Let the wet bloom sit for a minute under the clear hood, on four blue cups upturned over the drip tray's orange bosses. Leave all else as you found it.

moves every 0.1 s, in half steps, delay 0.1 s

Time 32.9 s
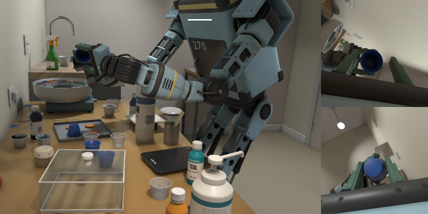C515 R434524520503456410404524485047e487557624 L434531510422492562482408465071e546554507

R502564532535498509500 L518546486463504499500
R503564528535496509500 L514544487463506499500
R503564528535496509500 L512544487463506499500
R503564528535498509500 L512542487463504499500e509496484
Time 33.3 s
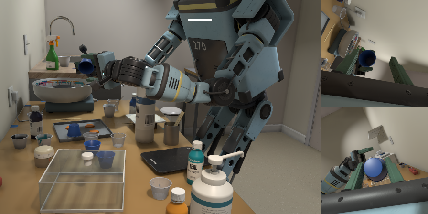C515 R434537527506480402403521489047e481558639 L439540506424508564481402489071e550553501

R505562527536498509500 L512542489465504499500
R503560528536496509500 L512540487465506499500
R503562528535496509500 L512540487465506499500
R503562528535496509500 L512540487465504499500
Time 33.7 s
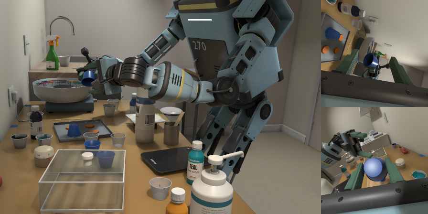C515 R435551533508507401402517493047e475553651 L441549504427526563480404517071e552552497

R504562530536498509500 L512540487463504499500
R504562532536498509500 L512538487463506499500
R502562532535498509500 L509538486465506499500
R502562530535496509500 L509538486465504499500
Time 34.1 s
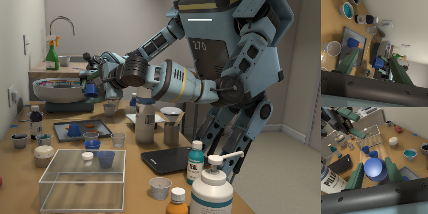C515 R436565540508534406401511495047e470547658 L444558501429544556481412544071e555551494

R504562532536496509500 L511538486463504499500
R503562534536498509500 L511538486463504499500
R503564534536498509500 L511536486465504499500
R503562534535498509500 L511536486465506499500
